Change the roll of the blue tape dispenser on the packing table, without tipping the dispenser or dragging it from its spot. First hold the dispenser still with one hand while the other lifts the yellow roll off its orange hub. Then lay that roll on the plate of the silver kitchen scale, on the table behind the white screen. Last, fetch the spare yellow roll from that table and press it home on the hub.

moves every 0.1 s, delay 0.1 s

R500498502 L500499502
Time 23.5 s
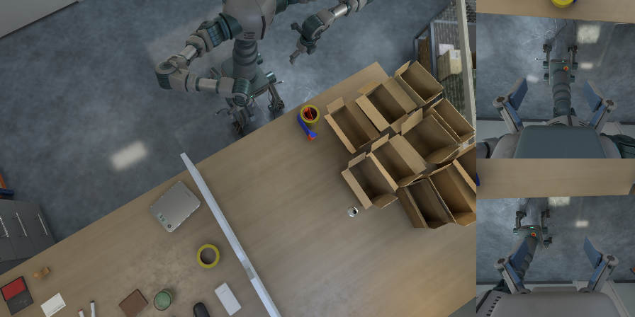C577 R504815378500600500414501448096e429775402 L573807439500600499414499449096e633766492

B505500500
B516500500
L502499499 B526500500
R503501497 B526500500
B515500500
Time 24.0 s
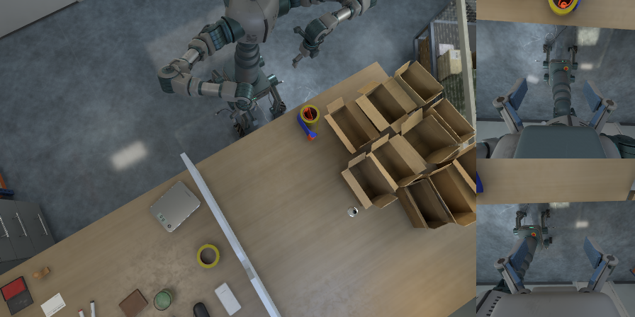C577 R509815369500600501414501448096e433775394 L579807431500600500414500449096e638766484

hold
hold
hold
hold
hold
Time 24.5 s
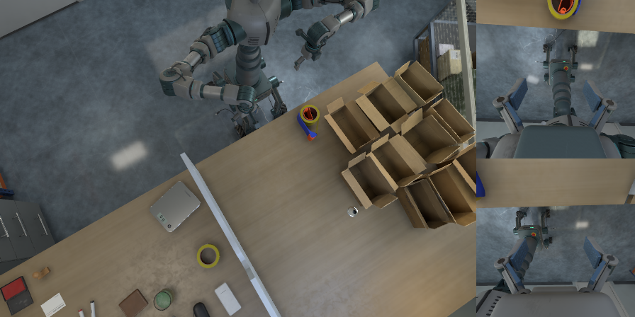C577 R509815369500600500414501448096e434775393 L579807430500600499414500449096e638766483

hold
hold
R506501502500500500497 L502501500
R514505501501500501487 L505505496500500500490
R526509501501500502500 L510509491
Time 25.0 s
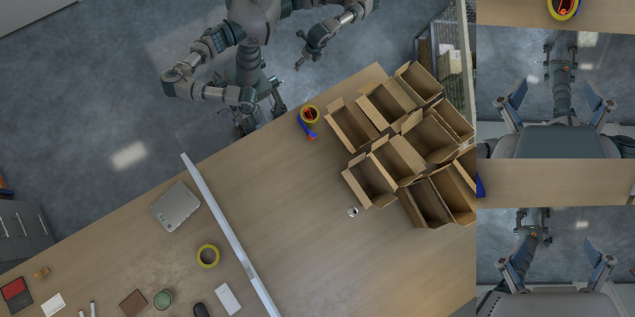C577 R512816369500600501414500448084e436774392 L579808429500600499414500449096e639767483

R536513502501500502488 L513513487500500500479
R543516503501500502500 L517518483
R546518502502500502485e546495488 L520521480500500500486
R548519502502501502500 L521523478
R548519502501501502485 L521523477499500500484
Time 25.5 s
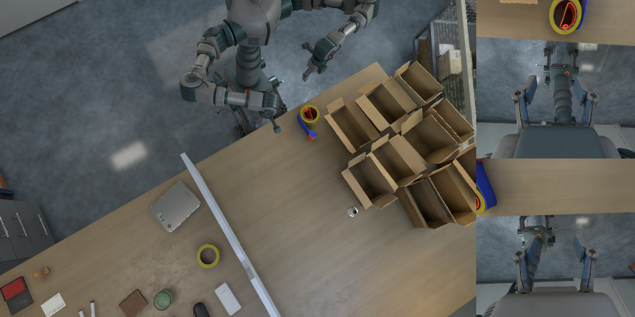C577 R535826369495600505414498449061e459772385 L589819419500600500414500449063e641774479

R548519503501500502500 L520523478
R548519503502500501485 L520523478499501500485e500514491
R548519502502500501500 L519524478e499513491
R547518502501500502485 L518525480499500499490
R547519502501500502500e555516506 L516527483
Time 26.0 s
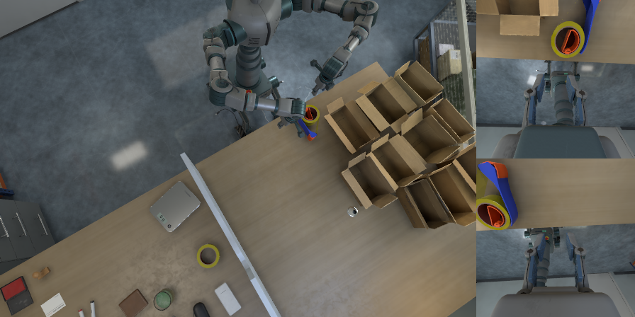C577 R561837369490599509414496449030e488777383 L599833406500600500414500450034e641782475

R548519503501500501489e558517510 L513528485499500500496
R545521504501500501500 L510530489
R541523506501500501497 L507531493
R536525508 L504529496
R529524509 L501524498
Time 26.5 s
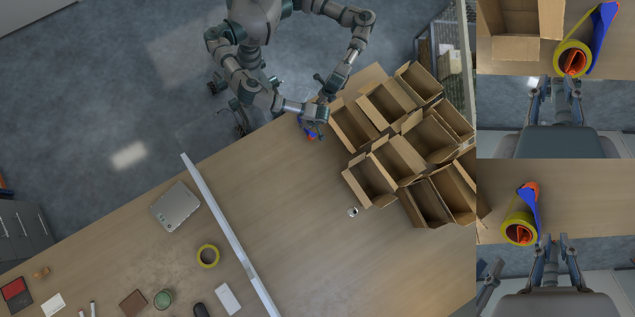C577 R585850371486598513414495449017e516788390 L605850400499600500414499450030e641791472

R519519508 L499517500
R510511506 L498509501
R503505503 L499503501500500499500
hold
R498498500
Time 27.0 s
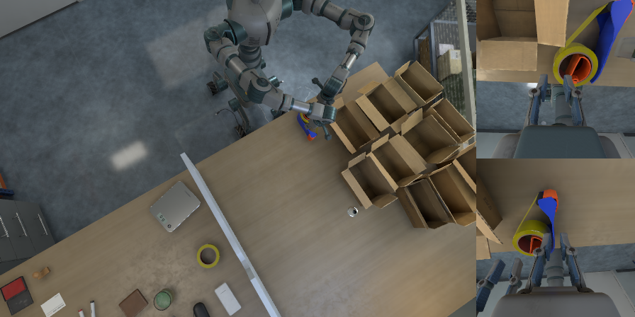C577 R591857374487598512414495449017e522793393 L605856400500600500414500450030e641794471

L498498500
R498499501 L498499500
R498502502500501500500 L499503500
R499507503 L499509500500501500500
R499515504 L499518499
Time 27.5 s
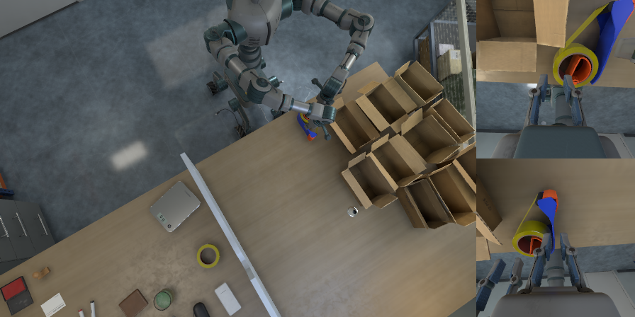C577 R591858374487598512414495450017e522793393 L605858399500600500413500450030e641796471

R498521505500501500500 L499525499500501500500e498513495
R496523505 L499526499e497512494
R495520504 L498523500
R496514503 L498517501
R497509503 L499512501
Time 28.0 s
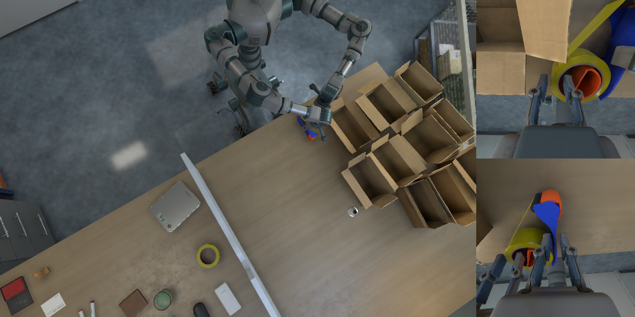C577 R590870376487598513413495451017e521799392 L605871399500600500413500451030e641802469

R498504502 L499505501
hold
hold
R499498501500500500483
hold
hold
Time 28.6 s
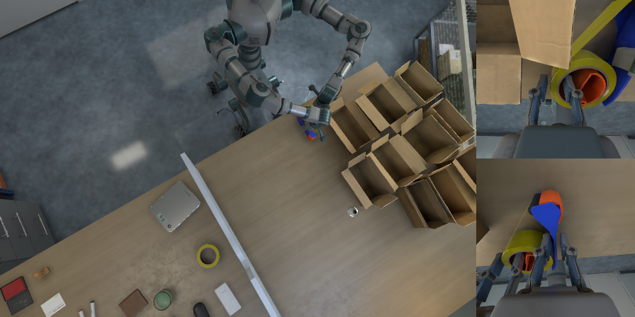C577 R590871376487598513413495451013e522800392 L605873399500600500413500451030e641803469

R498498501
hold
hold
L499499501500500500471
hold
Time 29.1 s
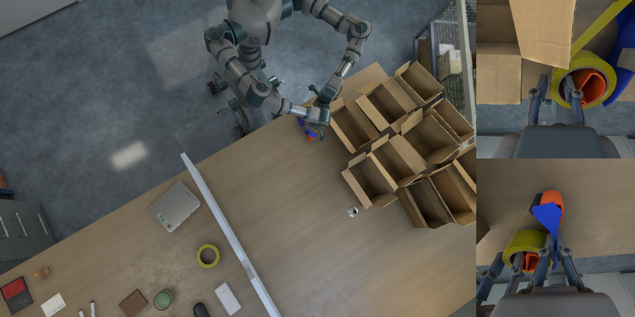C577 R590871376487598513413495451003e521799391 L605873399500600500413500451030e641803469

hold
L499498500
hold
hold
L499494501
L498489501
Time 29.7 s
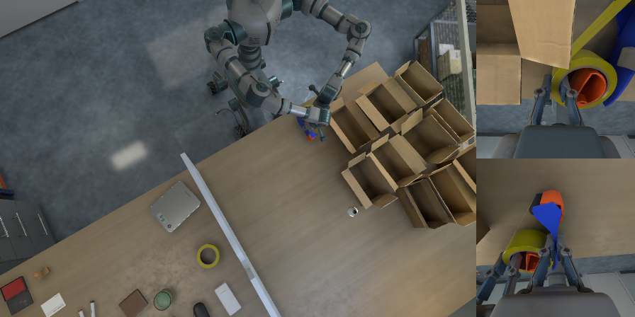C577 R590871376488598513413496451003e521800391 L605873399500600500413500451016e641803470

L498481501
L498473501
L499470501
L499470500
L499476500e498490499
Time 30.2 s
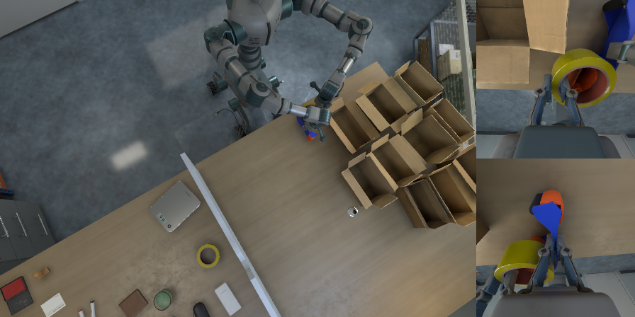C577 R590871376487598513413495451003e521799391 L605862399500600500413500451016e641797471

L499484501e498491499
L499492501
hold
hold
hold
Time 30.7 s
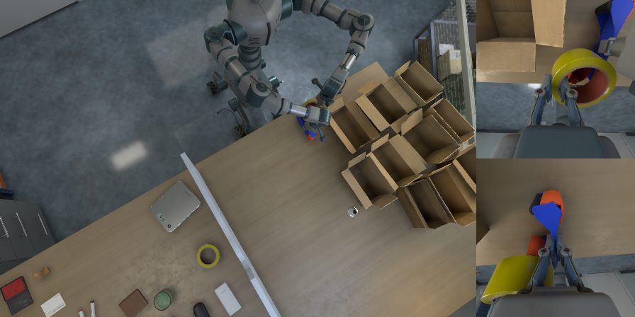C577 R590871376487598513413495451003e521799391 L605856399500600500413500451015e641794471

hold
L498497501
hold
L498497501
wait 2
R498499501500500500510
R498499501500500500509
hold
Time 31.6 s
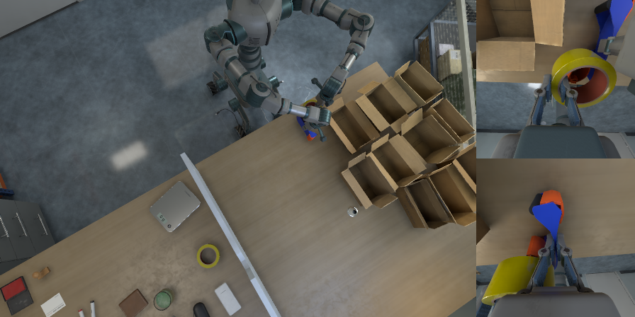C577 R590871376487598513413495451011e521800391 L605856399500600500413500451015e641794471

hold
R499497501
R500492500 L498497505
R499484499499500500504 L497495511
R493473497 L494492520
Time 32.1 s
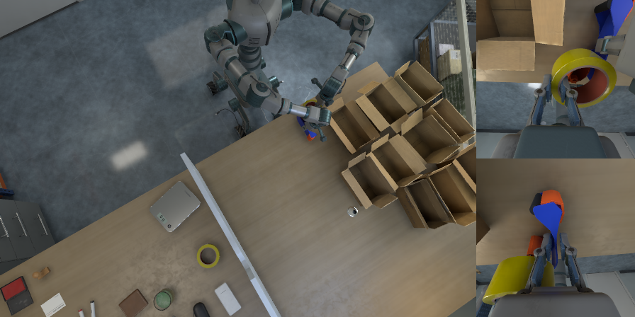C577 R590869376487598513413495451015e521798392 L604856401500600500413500451015e642794472

R484466496500500500514e487479495 L492489529
R467471498 L493486536500498500500
R454480503500500499518 L495485541500496500500
R450482513499500498500 L499483543501493501500e514491530
R454480523498499497524 L504482542501490501500
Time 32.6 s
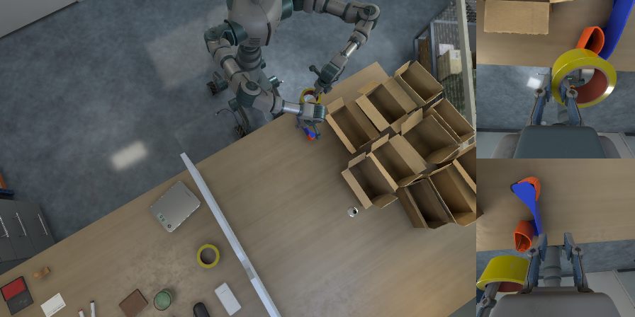C577 R575856376488599511413495450044e501784384 L602850419500600499415499447015e650790486

R460478531497499497500 L509483539501487500500
R464478535497500497525 L512484536501486500500
R466478537497500497500e464479502 L514484534501485501500
R467478537497499496523e467479505 L514484532501485501500
R468479535498499497500 L513485529501486500500
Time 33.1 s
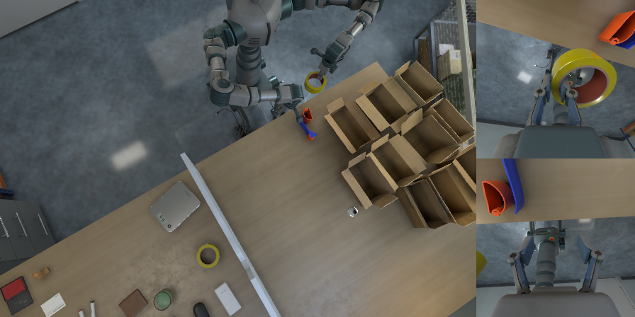C577 R555845394496600503414498450080e477771384 L609842438499600499431499428015e656787506

R471482532498499497511 L511488524501488500500
R478486523 L507491516501492500500
R487491514500500499500 L504494510501495500500
R494496506500500500500 L502496505
R497498502
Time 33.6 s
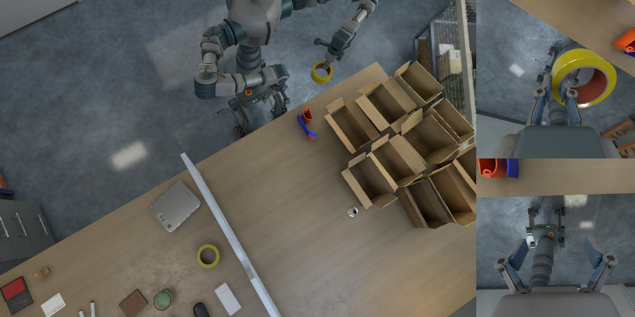C577 R544838406501600499414500449096e467767386 L613838448499600500444500417015e657787515

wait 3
R499499501
hold
R498498501
hold
hold
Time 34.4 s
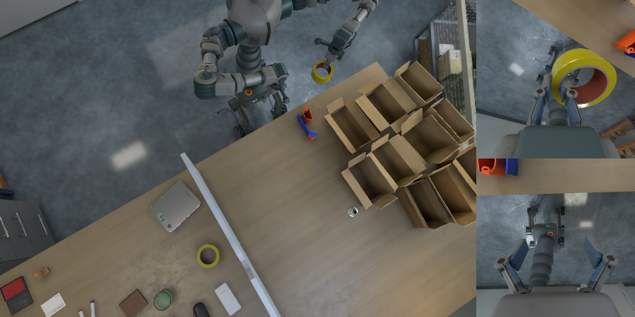C577 R543837407500600500414500448096e467767386 L614838448499600500444500417015e657787515

hold
R499499501 B500499500
B500496500
B499492500
B498487500
B498483500
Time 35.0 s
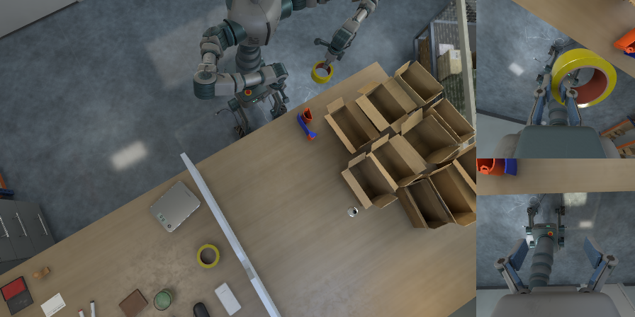C577 R542837406499600500414499448096e464768385 L612838447499600500444499417015e654787514

B498478500
B498474500
B497471501
B496467501
B496463500
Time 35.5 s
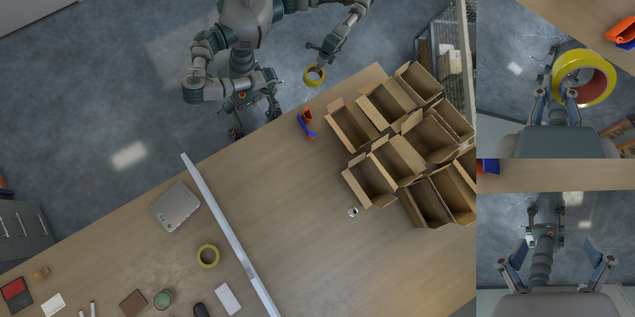C577 R529837400500600500414500448096e450768378 L599838441499600500444500417015e641787507

B496459500
B496456500
B495452501
B495448501
B494445500
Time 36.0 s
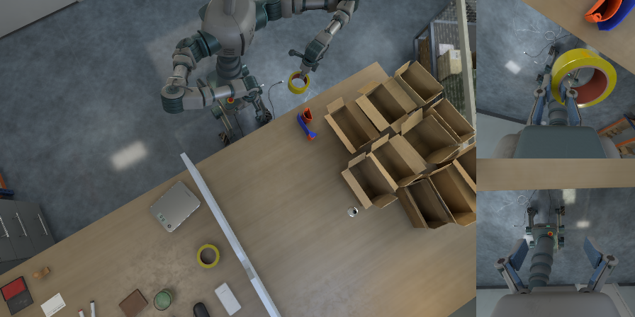C577 R507837390500600500414499448096e428768367 L577838431499600500444500417015e618787497

B494443500
B494440501
B494438501
B493435500
B493433500
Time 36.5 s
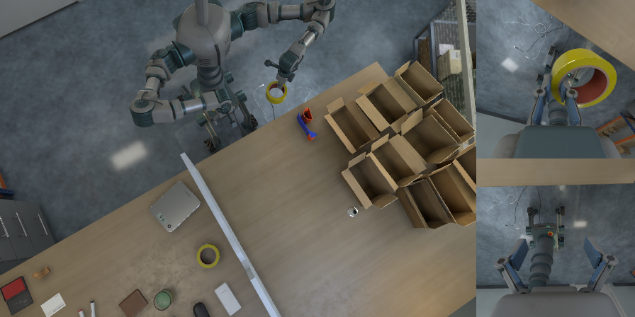C577 R477837376500600500415500448096e397768353 L547838417499600500444500417015e587787483

B493432501
B493430501
B493429500
B493428500
B493427501
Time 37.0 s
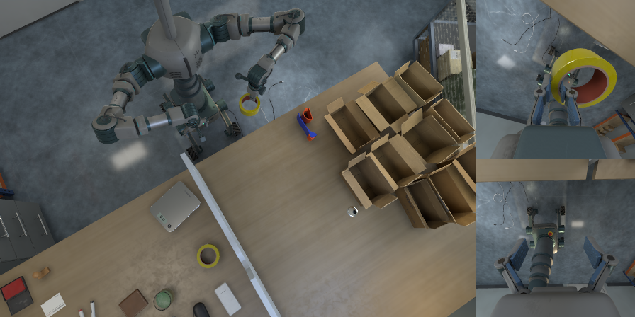C577 R443837359500600500415500448096e363768336 L513838401499600500444500417015e552787466

B492425501
B492426500
B493426500
B493426501
B492426501
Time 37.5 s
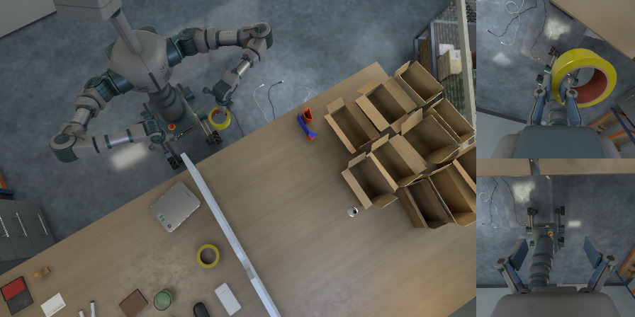C577 R406837341500600500415500448096e326767318 L476837383499600500444500417015e515787449

B492428501
B493428500
B493429500
B493430501
B493432501
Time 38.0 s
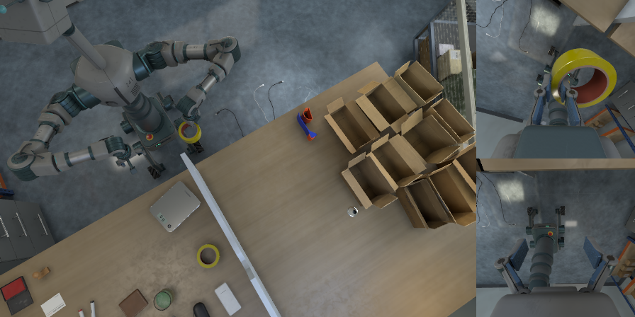C577 R370837324500600500415500448096e291767301 L440838366499600500445500417015e479787432

B493434500
B493437500
B494439501
B495442501
B495445500
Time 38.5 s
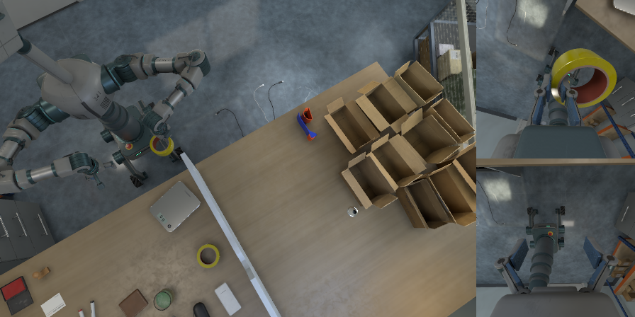C577 R338837309500600500415500447096e260767286 L408837351500600500445500417015e448787417

B494447500
B494450501
B495454501
B496457500
B496461500
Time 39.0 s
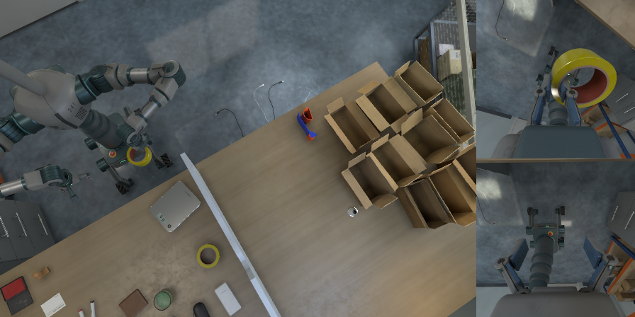C577 R313837297500600500415500447096e236767274 L383837339500600500445500417015e424787406

B497465500
B497469500
L501498502499500500500 B497473500
R501498502 B497477500
B498481500
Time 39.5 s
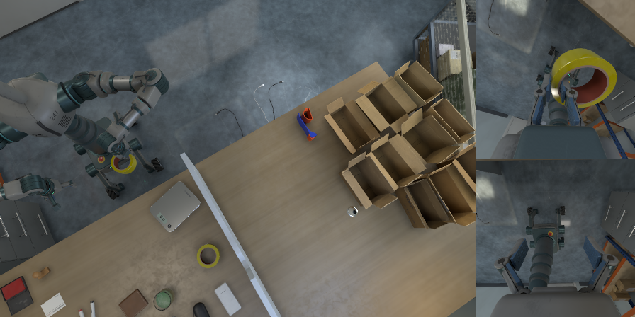C577 R297837289500600500415500447096e221767267 L367837331500600500445500417015e409787399

B499485500
B499489500
B499494500
B501497500
B507497496
